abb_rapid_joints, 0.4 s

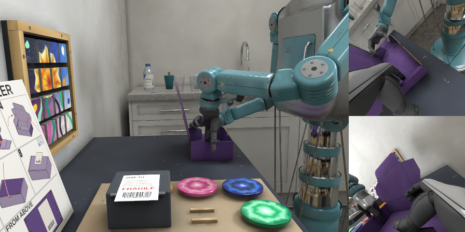R joints -6 11 -3 83 116 -44 -34, 408 -117 67, 16 98 -15, 98 -14 14, 61, tips 15 9 124, 21 84 125, 4 85 125. L joints 47 19 -56 81 55 -82 -53, 446 94 48, 10 34 -93, 14 93 35, 46, tips 15 -5 124, 15 -88 126, 7 -43 68. Torso joints 374. Base. Camera 690 958 322, -14 -97 -18, -99 15 -2
T_ROB_R: MoveAbsJ [-6.0,10.9,-2.9,83.4,115.7,-44.1,-34.2], vmax, fine, tool0;
T_ROB_R: g_MoveTo 60.8;
T_ROB_R: Set_thumb [15.3,8.9,124.1];
T_ROB_R: Set_index [21.1,84.4,125.1];
T_ROB_R: Set_middle [4.1,85.1,125.0];
T_ROB_L: MoveAbsJ [46.5,18.6,-56.2,81.3,55.3,-82.0,-53.1], vmax, fine, tool0;
T_ROB_L: g_MoveTo 45.9;
T_ROB_L: Set_thumb [14.7,-4.7,124.1];
T_ROB_L: Set_index [14.7,-88.4,125.5];
T_ROB_L: Set_middle [7.3,-43.0,68.4];
Set_torso [374.4];
Set_base [0.0,0.0,0.0];

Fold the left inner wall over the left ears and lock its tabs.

T_ROB_R: MoveAbsJ [-5.1,11.3,-3.9,81.5,115.2,-43.4,-31.5], vmax, fine, tool0;
T_ROB_R: g_MoveTo 60.0;
T_ROB_R: Set_thumb [14.7,9.2,124.6];
T_ROB_R: Set_index [21.1,84.6,125.1];
T_ROB_R: Set_middle [-2.8,83.9,125.7];
T_ROB_L: MoveAbsJ [46.5,17.4,-57.3,75.5,54.5,-81.4,-54.8], vmax, fine, tool0;
T_ROB_L: g_MoveTo 48.6;
T_ROB_L: Set_thumb [14.8,-4.9,124.2];
T_ROB_L: Set_index [15.2,-87.8,124.8];
T_ROB_L: Set_middle [5.1,-49.9,87.6];
Set_torso [372.4];
Set_base [0.1,0.0,0.0];
